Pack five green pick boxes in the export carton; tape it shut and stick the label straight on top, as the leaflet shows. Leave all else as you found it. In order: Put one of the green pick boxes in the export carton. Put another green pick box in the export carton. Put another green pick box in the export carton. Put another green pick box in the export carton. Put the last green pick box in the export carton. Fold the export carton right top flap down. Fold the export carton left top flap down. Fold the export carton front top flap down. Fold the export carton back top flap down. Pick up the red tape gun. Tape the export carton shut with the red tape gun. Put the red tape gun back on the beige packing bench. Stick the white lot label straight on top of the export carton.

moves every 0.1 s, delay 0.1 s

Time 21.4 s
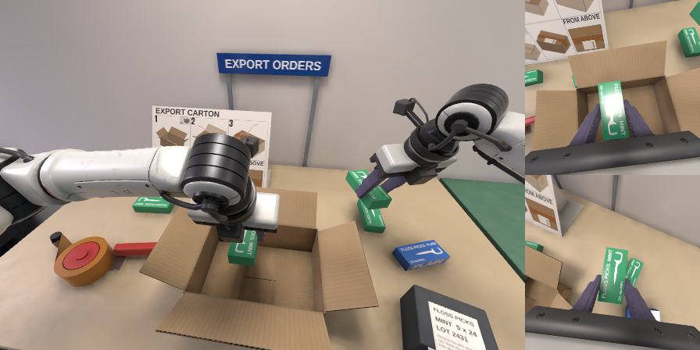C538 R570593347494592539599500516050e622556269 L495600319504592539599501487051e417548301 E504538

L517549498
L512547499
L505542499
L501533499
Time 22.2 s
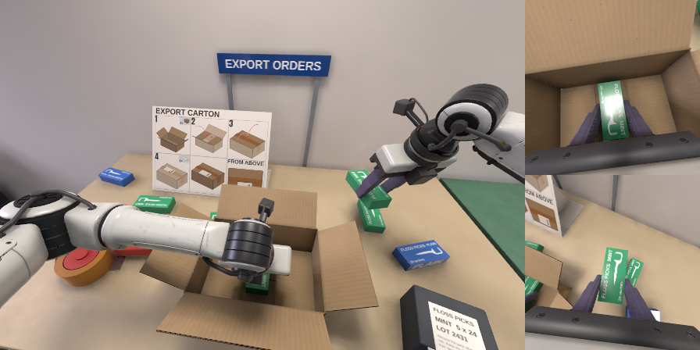C538 R570593347494592539599500516050e622556269 L501629319505592539599500487061e423565300 E504538

hold
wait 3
R489482483497502506500 L500477500
R477464465494504512500 L500455500e500474507
R473457458493505513500 L499446500
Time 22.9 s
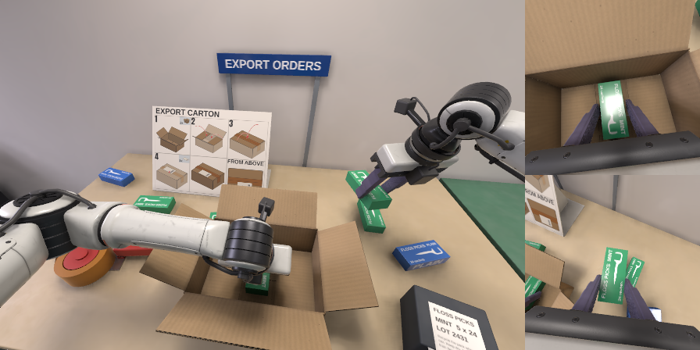C538 R568590344491592537599504515050e622555268 L501626318505592539599500487062e423563300 E504538

R471461460492505512500 L498448502499499500525
R469471465494506508500 L493453508497496499500
R465483470496506504500e493487511 L485458517495491498500
R461499476499507498500e487484517 L475465527492486497500
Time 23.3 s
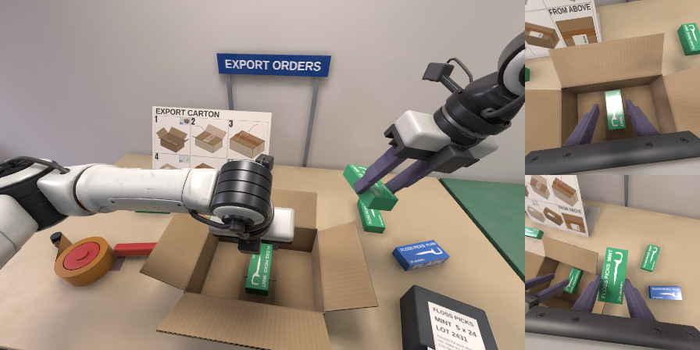C538 R554573326478593531598521504050e621549271 L499601321505593537600498491062e421549302 E504538

R458512482502508493500e477483525 L467471535490481496500e480479495
R456523488504508489500e467480532 L462476539489478495500e477478493
R456531490504508488500e458472533 L461478540489477494500e480484494
R463538490503506490500e458479528 L459481540490476493500
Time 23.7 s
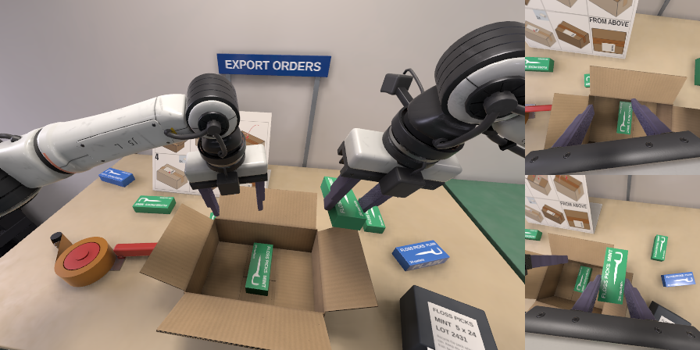C538 R538578319491593535599512494050e612543280 L487590334502597525598493517087e414543300 E504538

R471542490503504493500e462499522 L458485540491474493500
R478545490502502497500e473515515 L456492539492473494500
R482548490 L454499538493472496500
R484550490 L452508535494470500500
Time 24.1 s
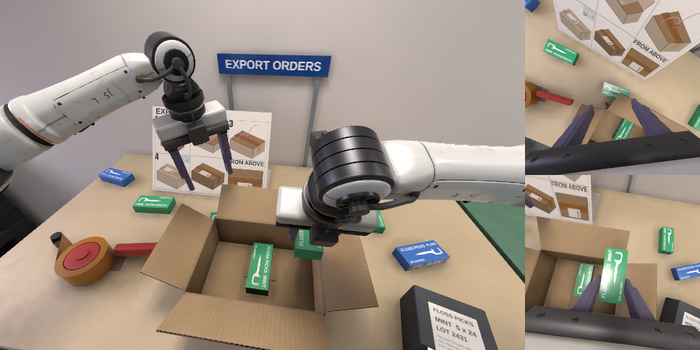C538 R524599315505592539599500487050e594543291 L465584353506599510580489558087e409540298 E504538

R486550490500500500500 L450517531496470504500
R491548492 L449526527498471509500
R495542496 L449531523500472513500
R499533499 L451534518502474517500
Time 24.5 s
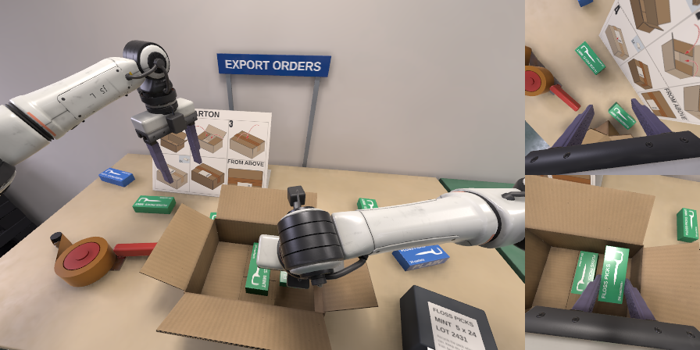C538 R519618311506592539599499487050e590553292 L446590365499600504552497585087e411540299 E504538

R500523500500500501511 L453536515504476520500
R500512500 L455537512506478523500
L459533509506481522500
L475520506505489515500
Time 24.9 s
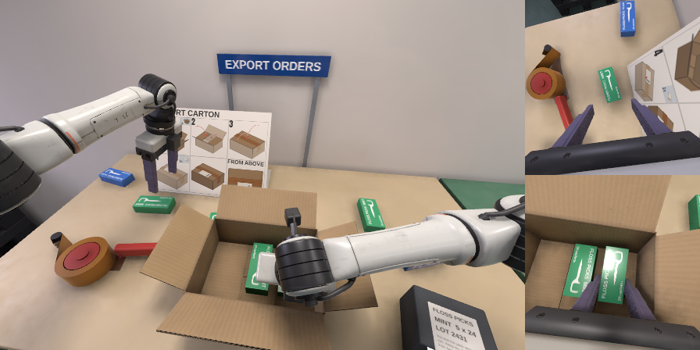C538 R519628311505592539599500486051e590559291 L423607372467594502513502599087e417546301 E504538

R500501500500500500500
L500500500501500502500
hold
hold
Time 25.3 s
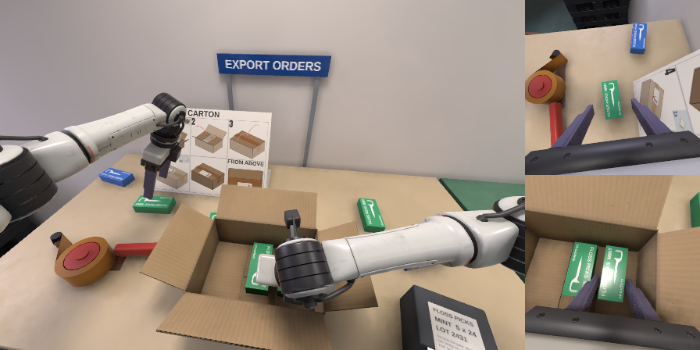C538 R519629311505592539599500487061e589559291 L419610373458591503506500600087e418547302 E504538

hold
hold
R500476500e501484503 L495516500
R500452500 L489531500500500499500
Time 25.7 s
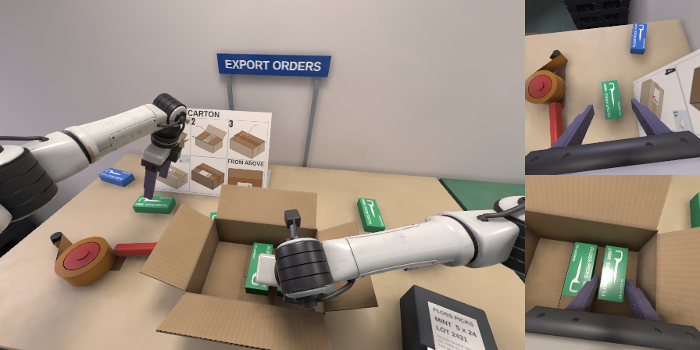C538 R519628311505592539599500487061e589559291 L419610373458591503507500600087e418547301 E504538

R500444501 L486536500
R502446503500499499525 L486533501500499500500
R511451512501495496500 L488530501
R520458522502491493500 L490525501500500500460
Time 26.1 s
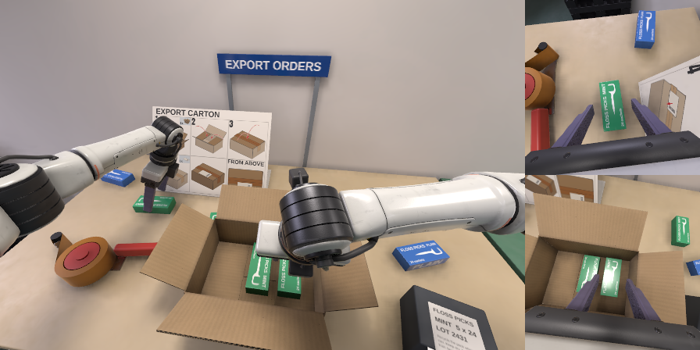C538 R519604312505592540599499489061e590547293 L413626373458591502506500600087e418553301 E504538

R530466533504486489500 L494514501
R537472541505484487500 L498505500
R541481541505487489500
R543489538504491493500
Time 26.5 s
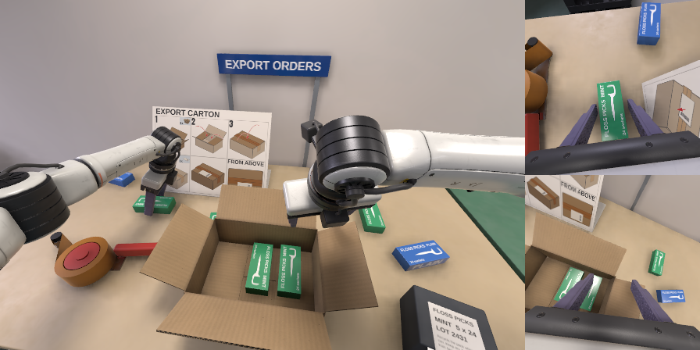C538 R533590327511588546598484508086e599537289 L411631373459591502506500600059e418557300 E504538

R546501533
R548511529500502501500e531507477
R550521525499508505500e529512476
R551526522498511507500e528516475 L501497500
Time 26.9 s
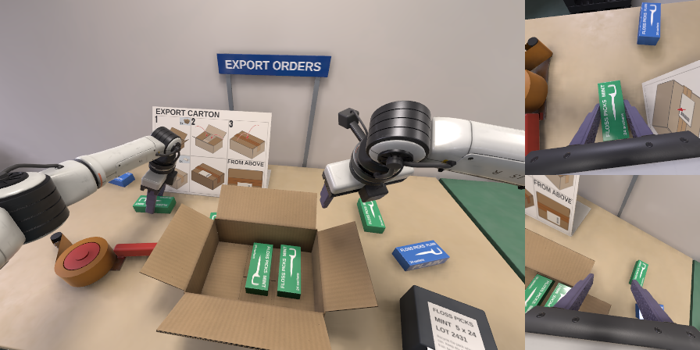C538 R553591341512587548598481510086e612538280 L411631373459591502506500600051e418557300 E504538

R552529520498512508500e524516477 L504483497
R552529520498512509500e519514478 L509467494
R551530520498512509500e514512483 L513459490
R548527520498512508500 L518456487
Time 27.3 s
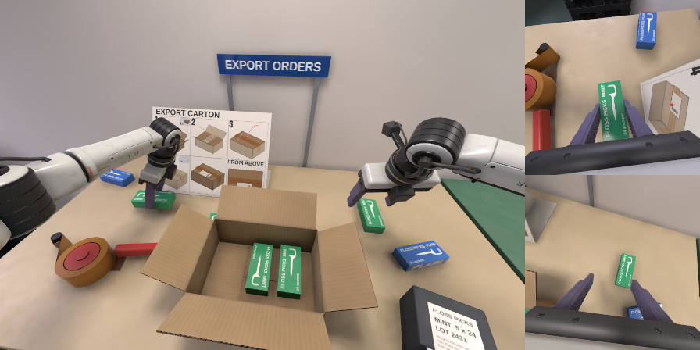C538 R576605350508590542600494493086e623545269 L414622371458591503506500600051e415554300 E504538

R530516512499508505500 L521457485
R510504504 L522455484
L522456483e499478500
Re500496501 L521459485e501473500
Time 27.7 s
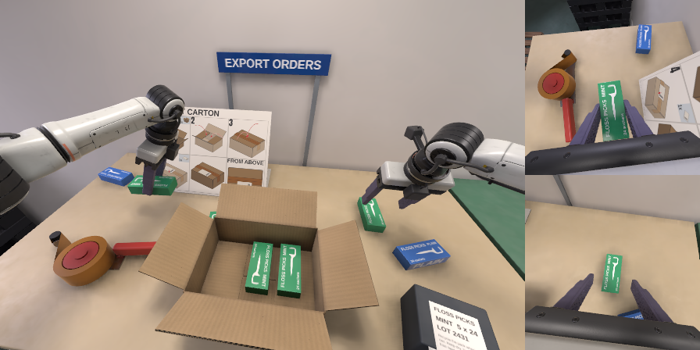C538 R587609355506591540599500484086e625546266 L423601365458591503506500600051e411545299 E504538

L513475491e502481500
Re500504500 L504492496e501493500
hold
hold
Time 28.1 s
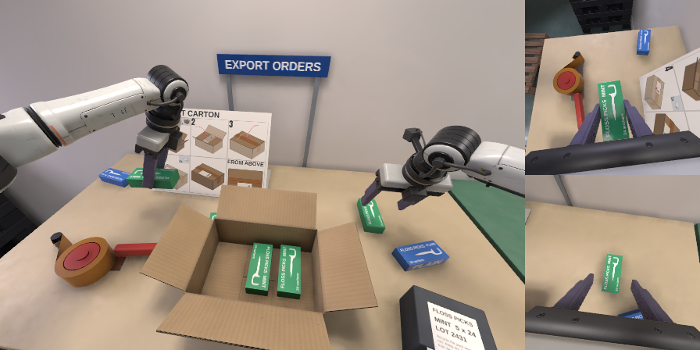C538 R587610355507591540599500484086e625546266 L427593361458591502506500600051e411538299 E504538

R500514506 L517502511506512495500
R501529512 L533504521512524491500
R502536514 L538504524514528490500
R502534514 L538503522514528489500
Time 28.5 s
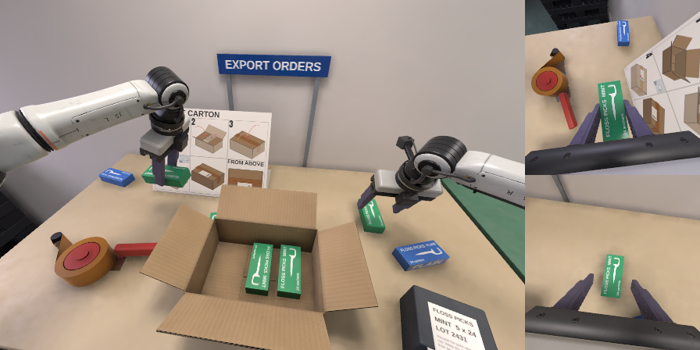C538 R587618358507591540599500484086e624549268 L436595367469593521528488595051e408539297 E504538

R502530512 L538501516512528490500
R502524510501499500460 L536499508511529493500
R501514506 L534497496508529496500
L531496484505529499500
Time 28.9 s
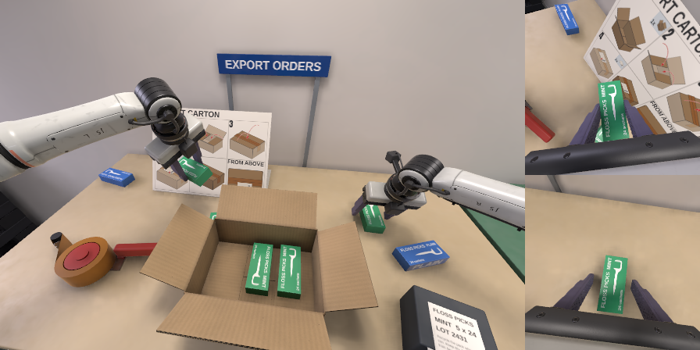C538 R588631363506591540599500485081e620555271 L454595372497589546566467568051e399543292 E504538

L528493471502529504500
L526492461499529508500
L523490452497529512500
L521489445497529514500e498486498
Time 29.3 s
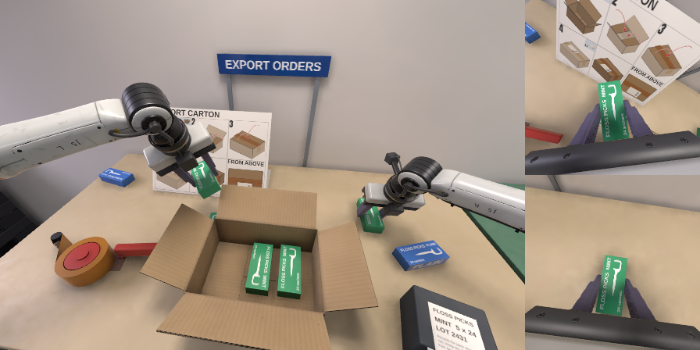C538 R588631363506591541599500485051e620555271 L464592359508588546589473537051e395542290 E504538

L519490443496528515500e502484501
R500497500 L518494445496526514500e507487504
R496483498 L518505453496521512500e510492507
R491467495 L517518463497516509500
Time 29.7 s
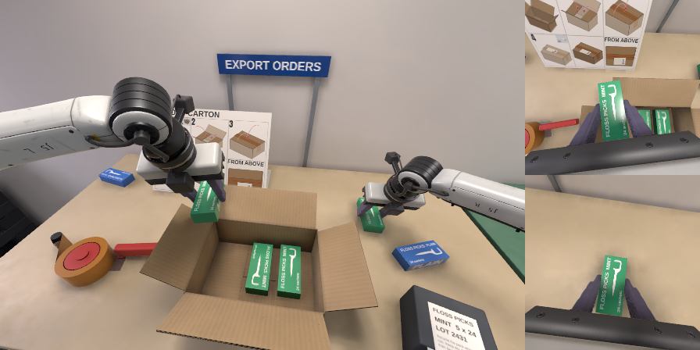C538 R588630363506591541599500485050e620555271 L473588335507591540600493498051e396537290 E504538

R485459492 L516532473498509505500
R480458489 L514544482499503502500
R477457488 L514549487
R476456487e498480504 L514550488
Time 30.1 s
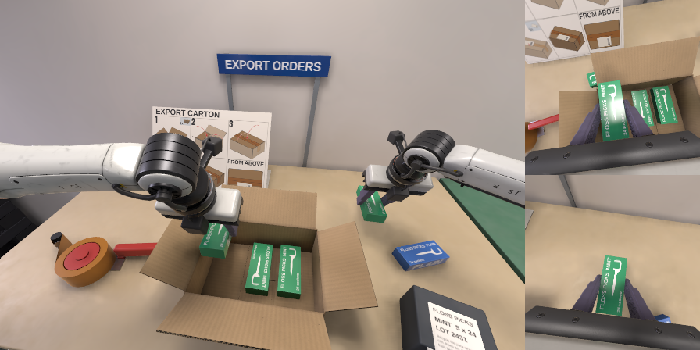C538 R579609358506591541599500485050e621548271 L481607324504593537599500487051e402544294 E504538

R475456487e495479507 L510548492
R477459488e493483508 L505544496
R485475492e495488505 L501534499
Re498495502 L500524500500501500511
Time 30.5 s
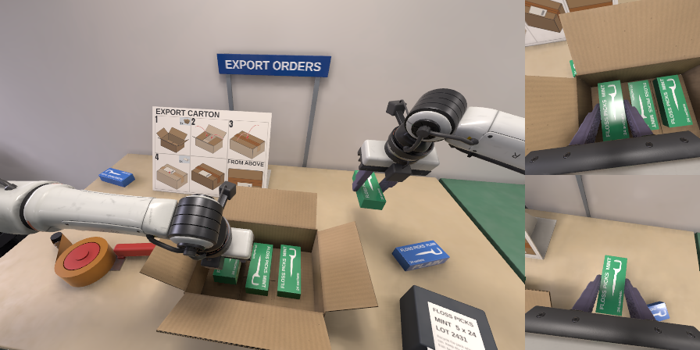C538 R571594354506591541599500485050e620541273 L483624321504593537599500487051e406552296 E504538

L500512500
L500503500
hold
L500500500
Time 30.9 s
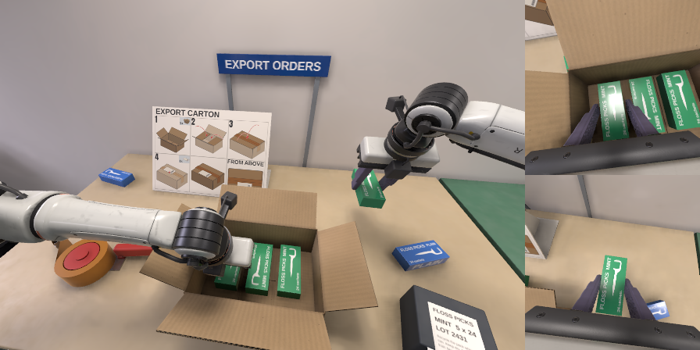C538 R570593353506591541599500485050e619540273 L483629321505593537599500486062e406555295 E504538

hold
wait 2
L500478500
R496498499 L500455500e497476502
R477488495499500501500 L499446500e498468502
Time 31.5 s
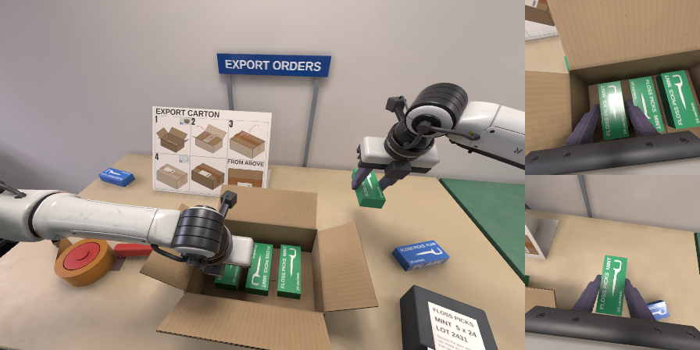C538 R570593353506591541599500485050e619540273 L484625321505593537599500486062e406554295 E504538

R456479490 L499448501500500500515
R447477486499500500500 L499450509501504501500
R445480482499499501500 L500453519502510503500
R446484479 L500455532503517505500
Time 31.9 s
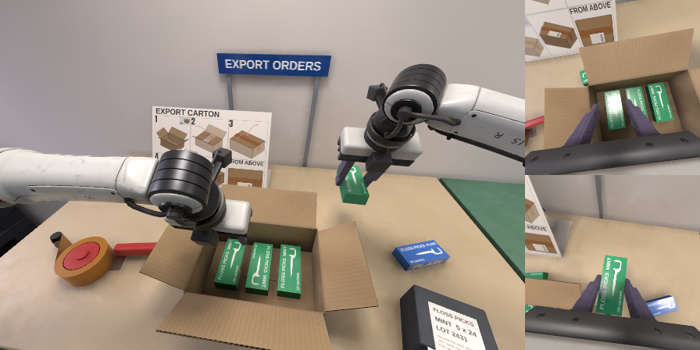C538 R552585349505592540599501485050e609535282 L483599324506592538598501482062e404538295 E504538

R447489476 L499458542504523505500
R447493473 L492463547504526505500
R449498469 L484469547503528506500
R453504465500499499500e467493514 L479478542502530505500
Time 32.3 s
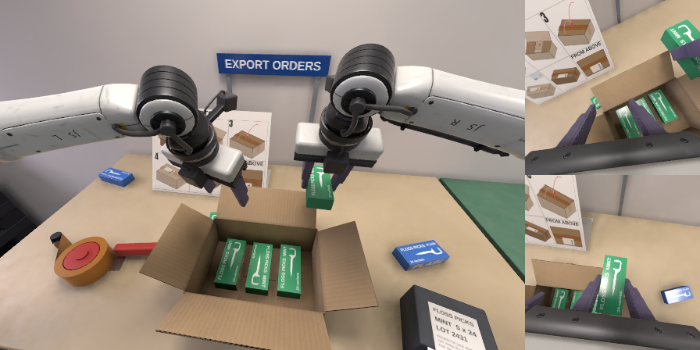C538 R531581339504592539599502485050e598532288 L482584340511591539588509454077e402533294 E504538

R458510463e467495512 L474490536500531503500
R465519465501499499500 L472504528498531499500
R471528470 L472517521497531496500
R476536479 L474530513497530492500
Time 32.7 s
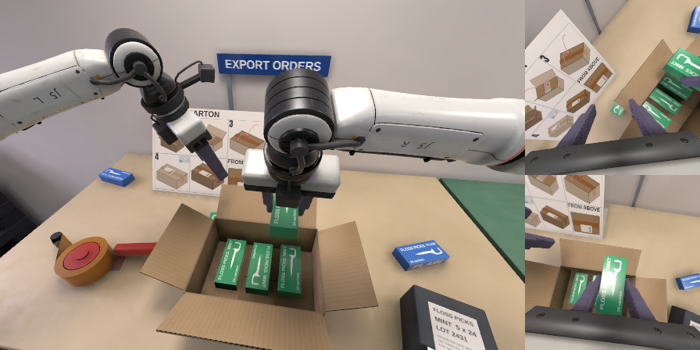C538 R513585323506591541599500486050e584531294 L471579355525592530559511420077e397535291 E504538

R480542487 L477539506497528489500
R482545490 L480545500498525486500
R484545491 L483549495500523484500
R490542494 L485552491502521482500
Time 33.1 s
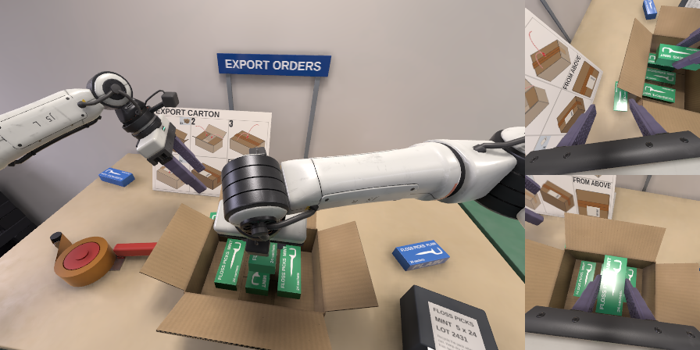C538 R503603316506591541599500486050e574540297 L461594358548587510521500402077e392547287 E504538

R496538497 L487549490502517482500
R499530499 L493531493502510489500
R500520500500500500511
R501510500
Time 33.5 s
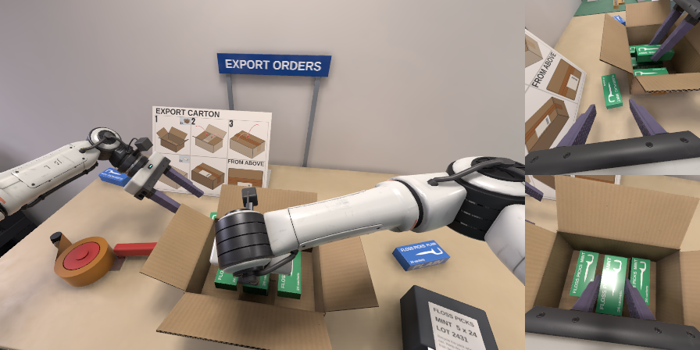C538 R501619314506591541599500487050e571549297 L456614355569573498497500400077e391561283 E504538

R500503500
L499501500
hold
hold
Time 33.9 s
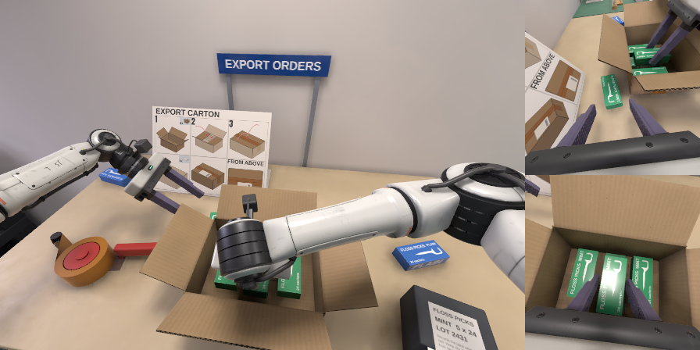C538 R501622315506591541599500486061e571550297 L456614355568573498496501400077e391561283 E504538

hold
R500477500 L511511500499501500500
R501454500 L523523499
R504446502500499502500 L527528498499501500500
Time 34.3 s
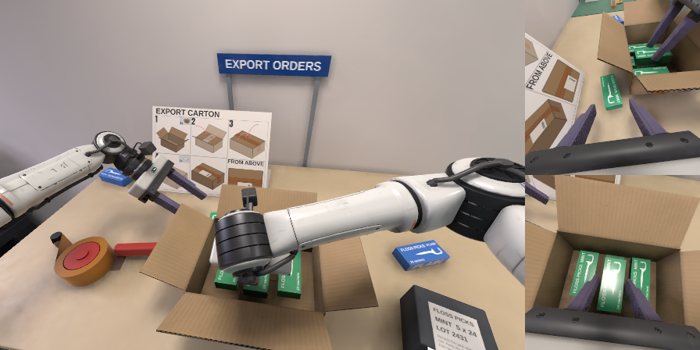C538 R501615315505591541599500487061e571548297 L459617355568573497496500400077e392561284 E504538

R508448504499499505500e521471496 L525526499500501500500
R520452511499496511500e548480489 L523523499e512509507
R532457517500494516500 L519520499500500500470e510505504
R544464521503494515500 L511511500
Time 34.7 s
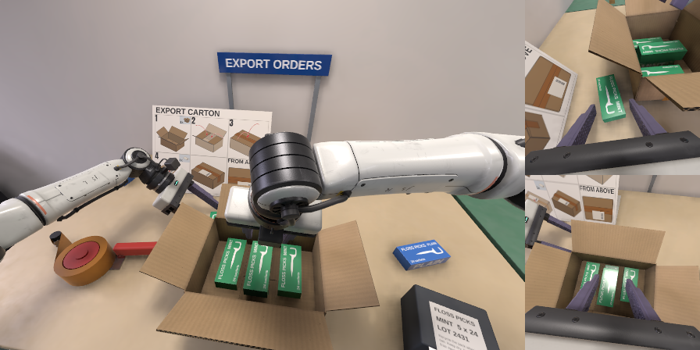C538 R507593318493591540599512491061e583537295 L469628354568573495494499400077e398567287 E504538

R549471523507494512500
R552475522509494507500
R557480520510495502500
R561485518511495498500
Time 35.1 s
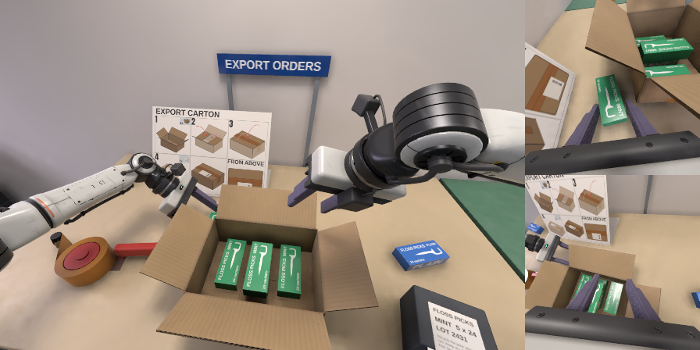C538 R529581327475584548596527502061e614539279 L471630354568573496495499400052e399568288 E504538

R562490517511495495500
R563494514511495491500
R564498512510495488500e525501453 L499498502
R565501511509495487500e520500455 L490490512
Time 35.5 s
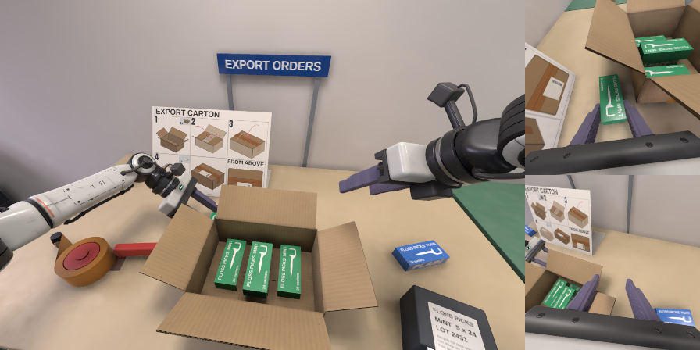C538 R556577334478577559598517514061e631542257 L471630354568573496495499400051e399568287 E504538

R560504510508496487500e514501461 L482481523
R537504506505498491500 L482473527501498500500
R512501502 L487468526503494500500
R500500500500500499500 L496458523506488500500
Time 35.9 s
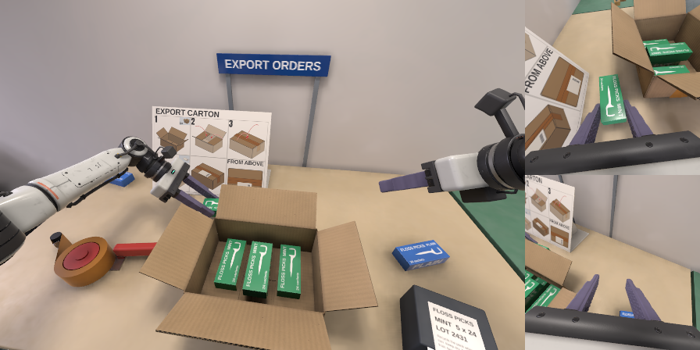C538 R576578338486574566598501520061e637542241 L464621363568573498497500400051e403564291 E504538

L504448520509483500500
L508442518510481500500
L510441518510480499500
R500500500 L510442518510480499500
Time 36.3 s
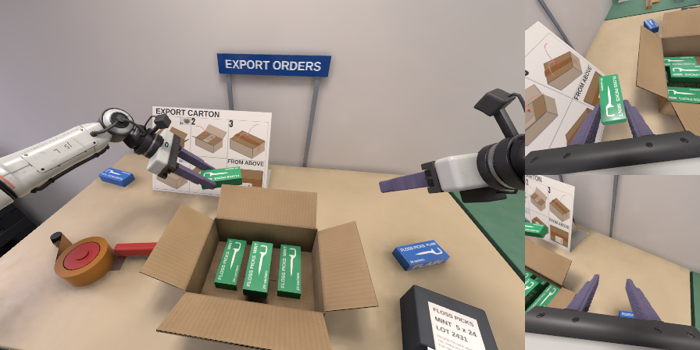C538 R576578338486574566598500520061e637542241 L467595374564571529526515405051e392553286 E504538

L510443516509480499500
L512449512508481499500
L515457506506481499500
L519469498503481498500e503481503
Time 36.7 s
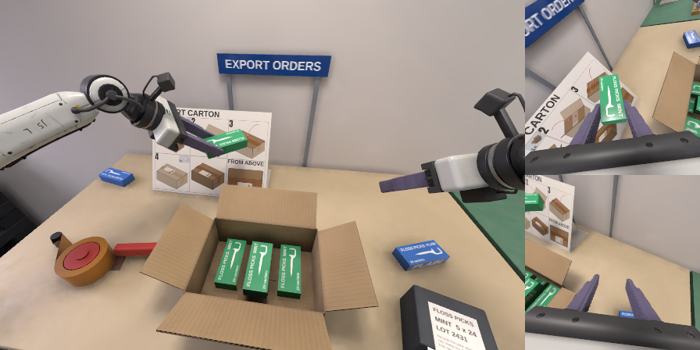C538 R576578338486574566598500520061e637542241 L472573379552566554552526419051e390544285 E504538

L524479491501482497500e507483506
L529492483498483496500e511488509
L533502475495483495500
L537511469493484495500
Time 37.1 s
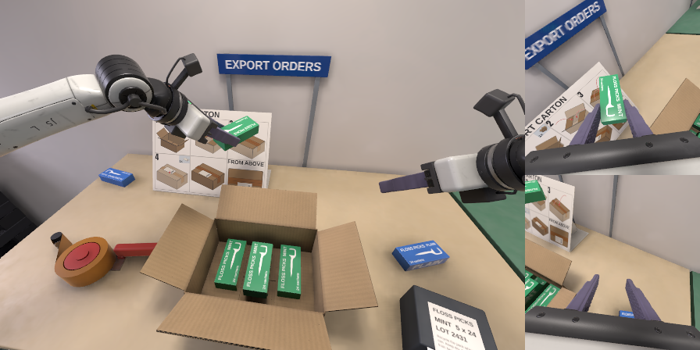C538 R576578338486574566598500520061e637542241 L482568373541565565571523433051e393539288 E504538

L540516465492484495500
L541520463491484494500
L541521462491485494500
L541520462491485494500
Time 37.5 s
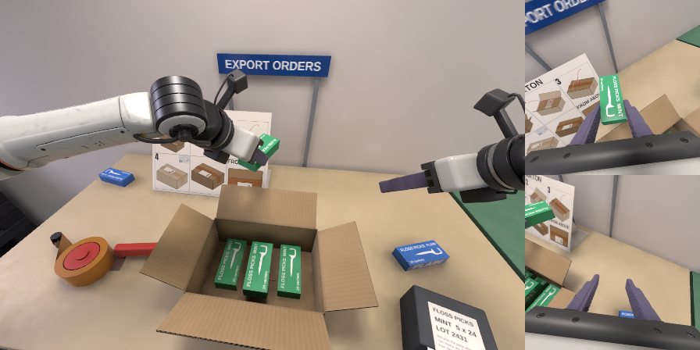C538 R576578338487574566598500520061e637542241 L500575358530569565586509450051e405539296 E504538

L538518464492485494500
L524511477495491496500
hold
hold
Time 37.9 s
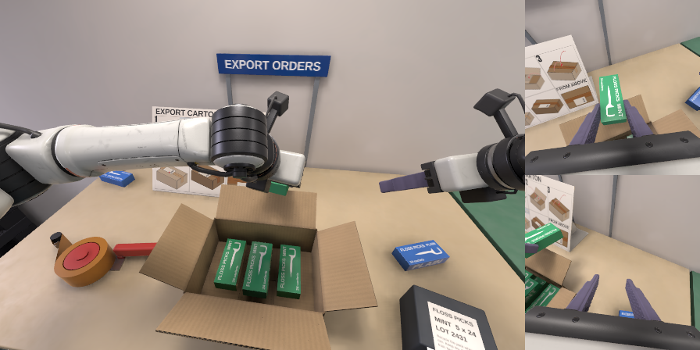C538 R576578338486574566598500520061e637542241 L513581346524573563594500465051e421541303 E504538

L499500501500500500500
hold
hold
hold
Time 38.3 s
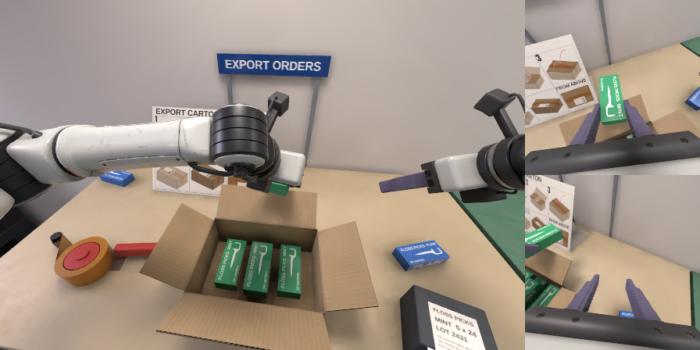C538 R576578338486574566598500520061e637542241 L513581346524573563594500465051e422541303 E504538

B496500505
B485500519
R499499499 L499499499 B471499537
B460498551
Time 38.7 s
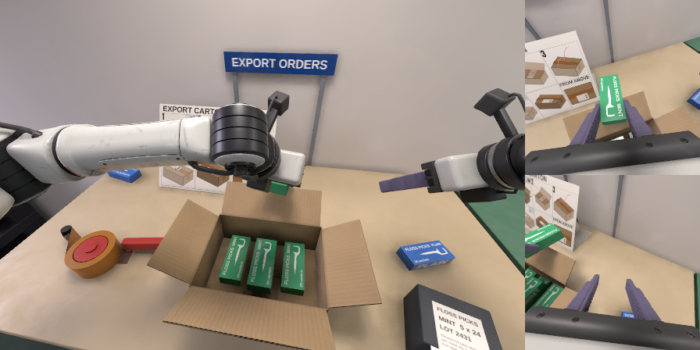C538 R576578337486575565598501520061e638542240 L512581346524574563594500465051e423541305 E504538

R498498498 L498498498 B456498556
L499500500500499500500 B460498552
B469499540
L502501501 B484499522
